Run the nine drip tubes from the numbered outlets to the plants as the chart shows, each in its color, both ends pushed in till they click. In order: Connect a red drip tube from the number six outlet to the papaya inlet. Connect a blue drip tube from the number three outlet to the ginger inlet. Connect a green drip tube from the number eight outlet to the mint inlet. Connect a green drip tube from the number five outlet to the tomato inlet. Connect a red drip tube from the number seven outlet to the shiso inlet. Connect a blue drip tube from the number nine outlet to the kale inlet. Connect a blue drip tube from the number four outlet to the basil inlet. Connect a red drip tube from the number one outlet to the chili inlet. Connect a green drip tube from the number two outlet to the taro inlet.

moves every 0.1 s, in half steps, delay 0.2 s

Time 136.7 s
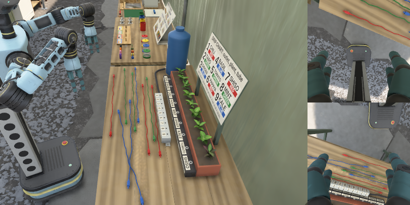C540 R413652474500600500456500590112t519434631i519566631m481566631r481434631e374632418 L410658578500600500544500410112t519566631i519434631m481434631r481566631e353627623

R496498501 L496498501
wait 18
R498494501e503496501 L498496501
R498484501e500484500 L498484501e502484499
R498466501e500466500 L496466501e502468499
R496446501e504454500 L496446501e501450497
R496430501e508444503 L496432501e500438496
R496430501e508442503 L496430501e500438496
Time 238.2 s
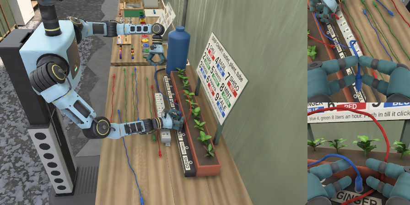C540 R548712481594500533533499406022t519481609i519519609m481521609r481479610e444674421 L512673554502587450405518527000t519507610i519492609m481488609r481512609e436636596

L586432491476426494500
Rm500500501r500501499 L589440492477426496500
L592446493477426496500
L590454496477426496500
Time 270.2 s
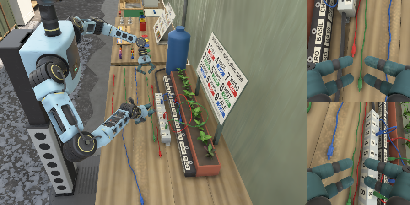C540 R496712484535574557579444524017t519483609i519517609m481517609r481483609e441659385 L495712587519591463402514486017t519516609i519483609m481483609r481517609e412637607

R494542500428488536500 L498542533541506519500
R495536498434486536500 L500538523539504517500
R495530498444488534500 L500532517534504515500
R497524497454488530500 L500526511528502513500
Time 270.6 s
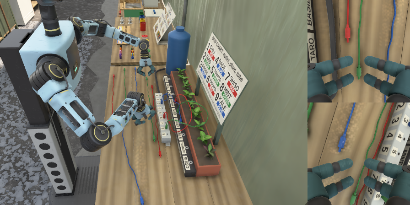C540 R495720483518595526585472545017t519483609i519517609m481517609r481483609e452660400 L494719593508598483401507492017t519516609i519483609m481483609r481517609e417640605

R497516497465490526500 L500518504521502511500
R497512497474492521500 L501512502516502509500
R499506496483496513500
hold
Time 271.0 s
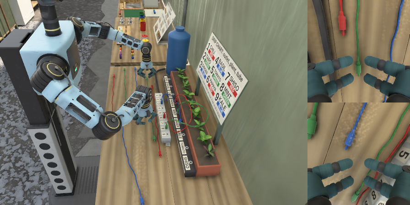C540 R495724482502600505584495554017t519483609i519517609m481517609r481483609e458659412 L495723595501600496400501494017t519516609i519483609m481483609r481517609e422642602

hold
hold
hold
hold
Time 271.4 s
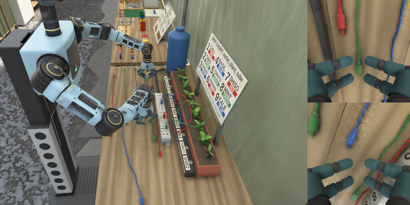C540 R495724482499600501584500554017t519483609i519517609m481517609r481483609e459658414 L495724595500600498400500494017t519516609i519483609m481483609r481517609e423642602

hold
L499500496
hold
hold
L497498497
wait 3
L499520496502498499500
L499540496502496499500
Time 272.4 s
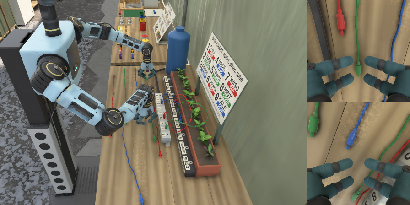C540 R495724482499600501584500554017t519483609i519517609m481517609r481483609e459658414 L495724595500600498400500494017t519516609i519483609m481483609r481517609e423642602

L499550496
L499546498
L499532498500498500500
L499522498t500495500i500505500m500505500r500495500
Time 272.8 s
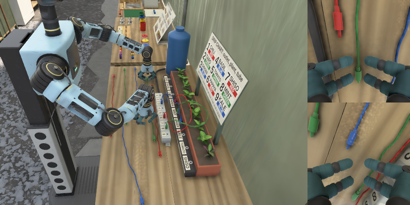C540 R495724482499600501584500554017t519483609i519517609m481517609r481483609e459658414 L495730594500600499400500492017t519516609i519483609m481483609r481517609e424645600

hold
L497506499t500495500i500505500m500505500r500495500
Lt500495500i500505500
Lt500495500i500505500m500499500r500501500
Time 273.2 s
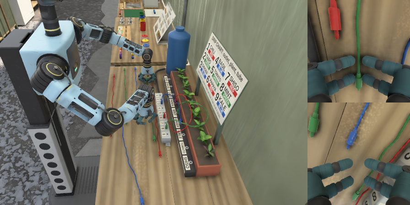C540 R494724482499600502584500554017t519483609i519517609m481517609r481483609e459658414 L495733594500600498400500492008t519512609i519488609m481487609r481513609e425646598

Lt500495500i500505500
Lt500495500i500505500
Lt500495500i500505500
Lt500499499i500502499m500502500r500498500
L497496499t500497497i500505496m500506497r500494497
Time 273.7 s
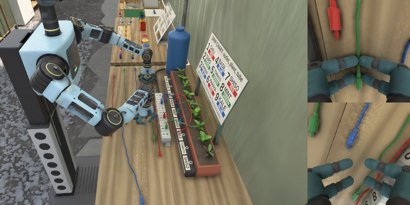C540 R494724482499600502584500554017t519483609i519517609m481517609r481483609e459658414 L495733594500600498400500492000t519506610i519492610m481486609r481514609e425646598

L497486499t500495495i500508493m500509495r500491495
L497464499i500509494
L497444499
L497450497
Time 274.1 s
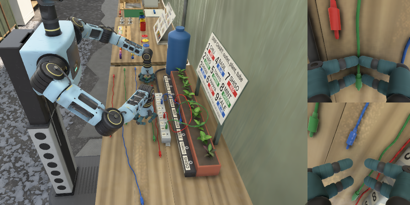C540 R495724482499600501584500554017t519483609i519517609m481517609r481483609e459658414 L495732595500600498400500492000t519506609i519493608m481488608r481512608e424646599

hold
hold
L499494498
hold
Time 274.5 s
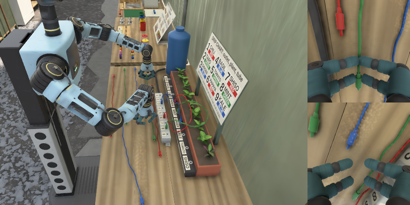C540 R494724482499600501584500554017t519483609i519517609m481517609r481483609e459658414 L495726594500600498400500492000t519506609i519493608m481488608r481512608e423643601

hold
hold
hold
L498482490501496502500
L497464482500490504500
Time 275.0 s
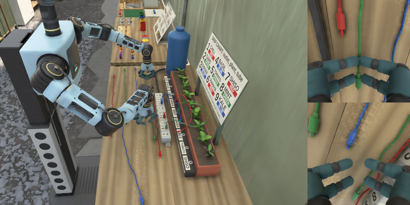C540 R494724482499600501584500554017t519483609i519517609m481517609r481483609e459658414 L495725594500600498400500492000t519506609i519493608m481488608r481512608e423643601

L489438466499482509500e503478507
L475422452497476514500e498472511
L453412437496470517500
L429412424493466520500
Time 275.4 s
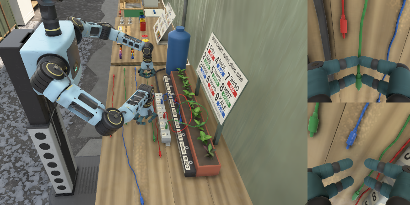C540 R495724482499600501584500554017t519483609i519517609m481517609r481483609e459658414 L494718591497600498401496484000t519506609i519493608m481488608r481512608e423641602

L405420423492464518500
R497498499 L384432424490464519500
L368450432489468517500
L358464440487470518500
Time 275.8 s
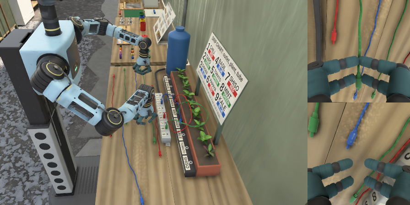C540 R495724482499600501584500554017t519483609i519517609m481517609r481483609e459658414 L484707581490599494406489469000t519506609i519493608m481488608r481512608e419637605

L351476456487474516500
L346486471489476517500
L343496491491482516500
L344504512494486517500
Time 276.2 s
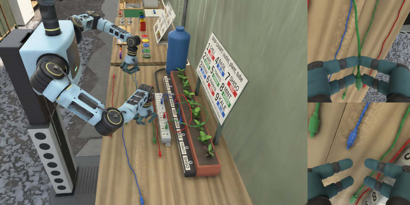C540 R494724482499600501584500554017t519483609i519517609m481517609r481483609e459658414 L460701572484598486413479455000t519506609i519493608m481488608r481512608e402626612

L356510533496490517500
L371514549497492516500e429422493
L394514559499494513500
L416512562500496511500
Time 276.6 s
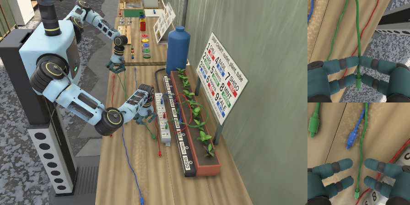C540 R494724482499600502584500554017t519483609i519517609m481517609r481483609e459658414 L437703575477596482418472450000t519506609i519493608m481488608r481512608e389612612

L440510555501498508500
L457506544500500506500
L474504527
hold
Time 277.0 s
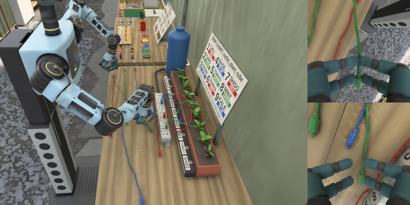C540 R494724482499600502584500554017t519483609i519517609m481517609r481483609e459658414 L427704584474595482421468449000t519506609i519493608m481488608r481512608e384606611

hold
L496498500503500501500
L497498499
hold
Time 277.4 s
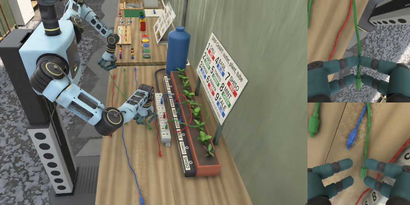C540 R494724482499600501584500554017t519483609i519517609m481517609r481483609e459658414 L425705586472594482421467449000t519506609i519493608m481488608r481512608e383604610

hold
R505510502506504487500 L497498499500500500500
R510520505514508475500
R515528507519512465500
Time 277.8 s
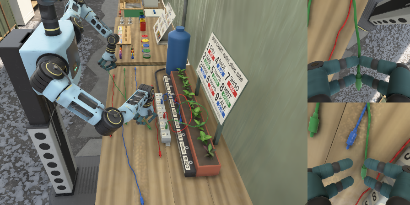C540 R495724482500600502584499554017t519483609i519517609m481517609r481483609e459658414 L425705586472594482421467449000t519506609i519493608m481488608r481512608e383604610

R516530509523514464500
R511532507517510472500
R506532504 L499500498
R501528502505502492500
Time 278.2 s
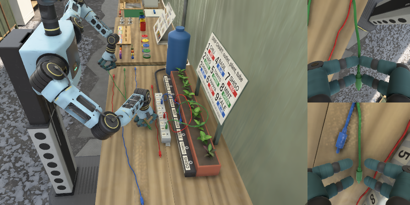C540 R498729484517598511586480548017t519483609i519517609m481517609r481483609e455661410 L425705586472594482421467449000t519506609i519493608m481488608r481512608e383604610

R500520500t500505500i500495500m500495500r500505500
R499512498
Rt500505500i500495500m500495500r500505500
R499506496t500505500i500495500m500495500r500504501
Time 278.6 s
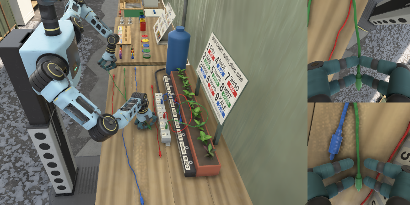C540 R498732485521597513585476546010t519487609i519514609m481514609r481487608e454663410 L425705587472594482421467449000t519506609i519493608m481488608r481512608e383604610

Rt500505500i500495500m500501500r500499501
Rt500505500i500495500m500501499
Rt500505500i500495500m500500499
Rt500505500i500495500
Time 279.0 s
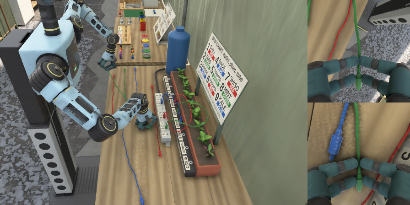C540 R498733485521597513585475546000t519493609i519509609m481514610r481489608e454663410 L425705586472594482421467449000t519506609i519493608m481488608r481512608e383604610

R497502499t500502500i500499500
R499496498t500502498i500495497m500496498r500503500
R499486498t500504496i500492494m500493496r500506497 L499498498
R499464498t500506495i500490492m500491494r500508495
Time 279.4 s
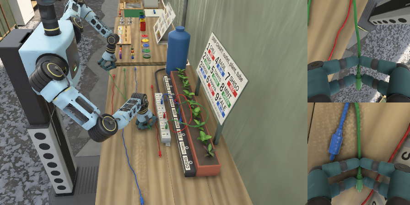C540 R498732484521597513585475546000t519494610i519508611m481514609r481488608e454663410 L425705586472594482421467449000t519506609i519493608m481488608r481512608e383604610

R497446499t500505496i500492494m500493496r500506497
R497452497t500503497i500495496m500496498r500503498
hold
Rt500503498
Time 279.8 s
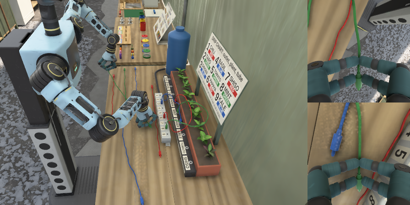C540 R498726485521597513585475546000t519494609i519508610m481512609r481489608e455661408 L425705586472594482421467449000t519506609i519493608m481488608r481512608e383604610

R499496498
hold
hold
hold
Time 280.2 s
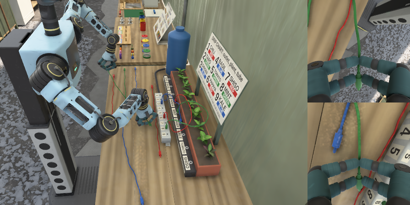C540 R498725484521597513585475546000t519494609i519508610m481512609r481489608e455661408 L425705586472594482421467449000t519506609i519493608m481488608r481512608e383604610

hold
R489508493493500511500
R481518490488500524500
R474526486481500535500
R473526485480500538500e518494542
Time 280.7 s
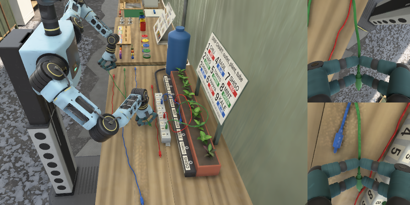C540 R497726484517598511586480547000t519494609i519508610m481512609r481489608e455661409 L425705586472594482421467449000t519506609i519493608m481488608r481512608e383604610

R479522489485500529500
R486518492
R492516495
R497514497
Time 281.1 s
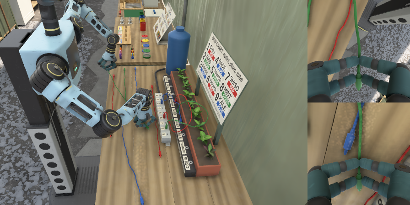C540 R493730482500600502588499548000t519494609i519508610m481512609r481489608e457660414 L425705586472594482421467449000t519506609i519493608m481488608r481512608e383604610

Rt500500498i500498497m500498498r500501499
R499506498t500494499i500504499m500502499r500497500
Rt500490500i500508500m500504500r500495501
Rt500491500i500509500m500504500r500495500
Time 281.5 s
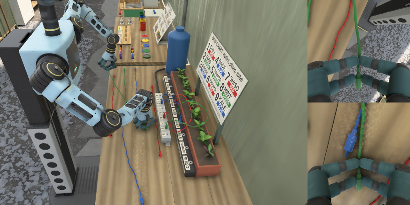C540 R493732482499600502588500548000t519492608i519509609m481513609r481488608e457661415 L425705586472594482421467449000t519506609i519493608m481488608r481512608e383604610

Rm500503501r500496501
Rt500498500i500503500r500498500
hold
hold
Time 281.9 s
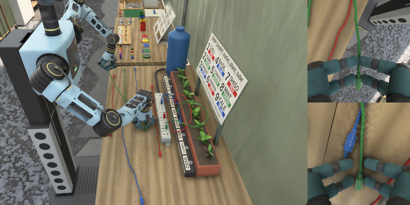C540 R493732482499600502588500548017t519483609i519517609m481516609r481483609e457661415 L425705586472594482421467449000t519506609i519493608m481488608r481512608e383604610

R497504499
R497506499
R497508499
Rt500505500i500495500m500495500r500505500
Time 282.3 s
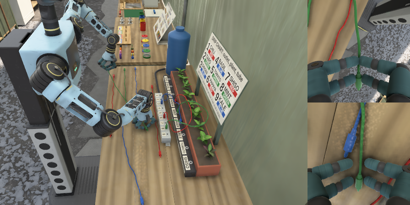C540 R493732482499600502588500548017t519483609i519517609m481516609r481483609e457661415 L425705586472594482421467449000t519506609i519493608m481488608r481512608e383604610

hold
R499506496t500505500i500495500
Rt500505500i500495500m500500501r500500501
Rt500505500i500495500
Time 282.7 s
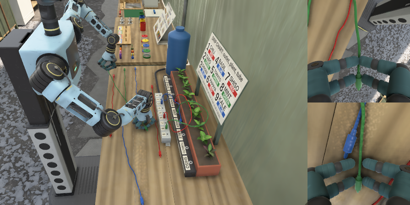C540 R493733482500600501588500548009t519487609i519513609m481513609r481487608e457661416 L425705586472594482421467449000t519506609i519493608m481488608r481512608e383604610

Rt500505500i500495500
Rt500505500i500495500r500499501
Rt500501500i500499500r500500501
R499504496t500502498i500496497m500496498r500504498
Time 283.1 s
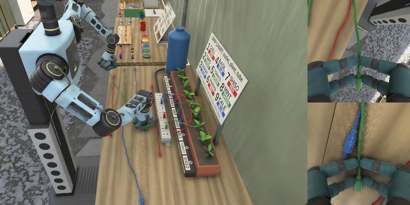C540 R493733482500600501588500548001t519492609i519509609m481513609r481487609e457661416 L425705586472594482421467449000t519506609i519493608m481488608r481512608e383604610

R499498496t500504496i500493495m500493496r500507496
R499486496t500506496i500491494m500491495r500509495
R497466499
R497448499
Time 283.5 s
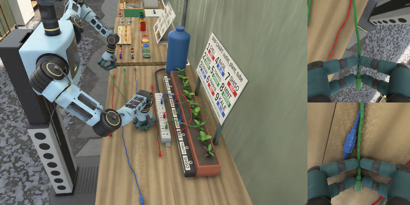C540 R493733482499600501588500548000t519492609i519509609m481512608r481488608e457661415 L425705586472594482421467449000t519506609i519493608m481488608r481512608e383604610

R497452499t500505496
hold
hold
hold
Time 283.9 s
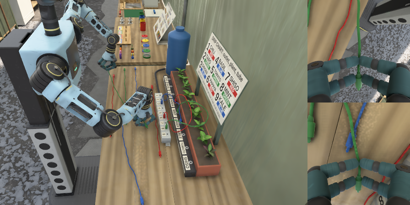C540 R493726482500600502588499548000t519493609i519509609m481511608r481488608e458659414 L425705586472594482421467449000t519506609i519493608m481488608r481512608e383604610

hold
hold
hold
hold
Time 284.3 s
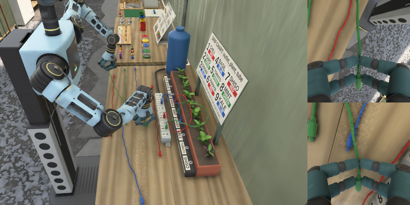C540 R493726482499600502588500548000t519493609i519509609m481511608r481488608e458659414 L425705586472594482421467449000t519506609i519493608m481488608r481512608e383604610

hold
hold
R499496496500502500500 L499496496
R500480494503508501500 L501480491497496497500
R501460491507516502500 L503460484494492496500
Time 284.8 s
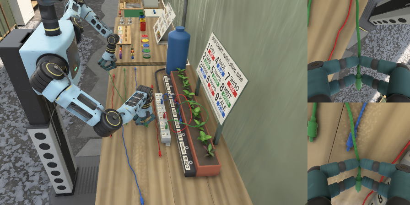C540 R493726482499600502588500548000t519493609i519509609m481511608r481488608e458659414 L425705586472594482421467449000t519506609i519493608m481488608r481512608e383604610

R507430489513530501500 L508430471488486492500
R511404485520540501500 L515406460486482490500
R519380478523552500500 L528382449480476486500
R526364473526560501500e500470444 L541368438477472485500
